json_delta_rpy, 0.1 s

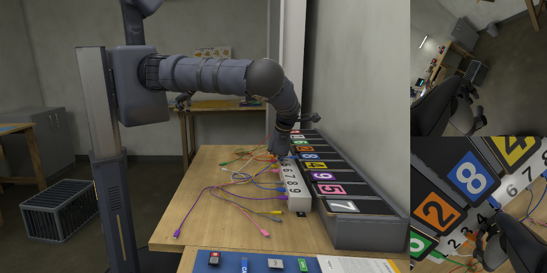R 500 -267 78, 36 78 -52, -35 -40 -85, 0, tips 16 38 107, 19 51 108, 7 45 63, -10 43 56, -22 42 51. L 389 412 147, -19 -7 -98, 34 -94 0, 7, tips 18 -32 107, 18 -62 108, 7 -44 74, -10 -40 66, -21 -39 59. Base. Camera -198 -1008 432, 44 86 -28, 88 -47 -5

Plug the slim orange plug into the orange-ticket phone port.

{"right": {"position": {"x": 3.0, "y": -2.7, "z": 0.0}, "rotation": {"roll": 1.0, "pitch": 1.5, "yaw": -1.9}}}
